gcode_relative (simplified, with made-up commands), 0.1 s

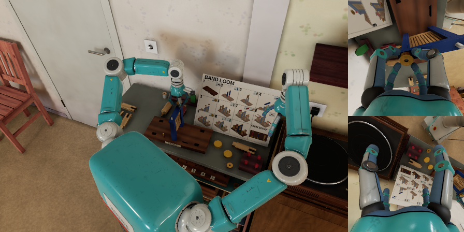R 525 -247 359, 0 0 -100, 1 100 0, 126, tips 0 -73 123, 72 0 123, 0 72 123, -72 0 123. L 453 254 204, 0 0 -100, -58 -82 0, 37, tips 0 25 123, 25 0 123, 0 -25 123, -25 0 123. Base. Camera -191 -486 1125, 44 54 -72, 72 -69 -8

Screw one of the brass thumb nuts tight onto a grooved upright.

T2 G91 G1 X-0.4 Y-0.2 Z0.2 A-0.2 B0.2 C12.1 S37.1
